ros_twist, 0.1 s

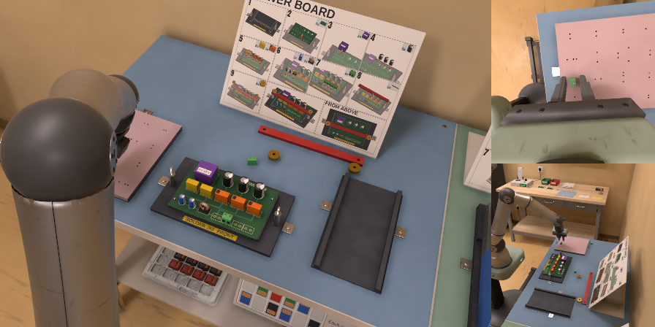R 429 283 48, -1 38 -93, 100 2 0, 25. Base. Camera -12 -209 760, 61 22 -76, 40 -91 6

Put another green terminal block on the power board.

twist: {linear: {x: 0.000, y: 0.000, z: -0.020}, angular: {x: 0.00, y: 0.00, z: 0.00}}
gripper: {position: 0.025}
cmd_vel: {linear: {x: 0.000, y: 0.000}, angular: {z: 0.00}}
